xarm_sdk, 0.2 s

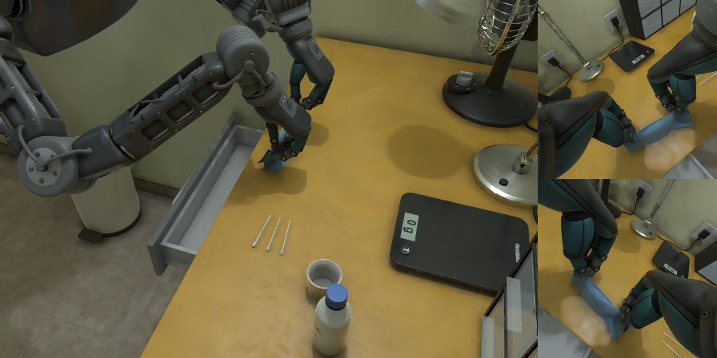R 559 -70 964, -25 4 -97, 92 31 -23, 0, tips 15 39 125, 21 52 126, 4 50 125, -13 47 121. L 548 35 986, -21 -12 -97, -98 -1 22, 0, tips 16 -41 125, 22 -52 126, 3 -49 126, -12 -47 122. Base. Camera 865 -679 1561, -34 62 -71, 88 48 0
right.set_servo_cartesian([558.8, -69.5, 964.5, -166.6, -6.6, 106.7])
right.set_gripper_position(0)
right.move_thumb(14.6, 38.9, 124.6)
right.move_index(21.3, 51.6, 125.7)
right.move_middle(3.7, 50.3, 125.1)
right.move_ring(-12.7, 47.0, 121.4)
left.set_servo_cartesian([548.3, 35.0, 986.0, 167.5, -6.8, -87.8])
left.set_gripper_position(0)
left.move_thumb(15.6, -40.7, 125.0)
left.move_index(22.1, -52.1, 126.0)
left.move_middle(3.5, -49.3, 125.6)
left.move_ring(-12.5, -47.3, 121.9)
base.move(0.0, 0.0, 0.0)

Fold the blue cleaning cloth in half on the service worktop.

right.set_servo_cartesian([562.5, -69.3, 952.8, -170.7, -6.8, 107.2])
right.move_thumb(15.9, 51.7, 120.2)
right.move_index(20.5, 44.6, 123.1)
right.move_middle(4.0, 48.6, 124.0)
right.move_ring(-12.6, 47.2, 121.1)
left.set_servo_cartesian([551.8, 33.3, 981.0, 171.1, -6.8, -88.2])
left.move_thumb(16.5, -55.1, 119.9)
left.move_index(20.6, -43.2, 122.7)
left.move_middle(3.9, -46.1, 124.0)
left.move_ring(-12.5, -48.0, 121.9)
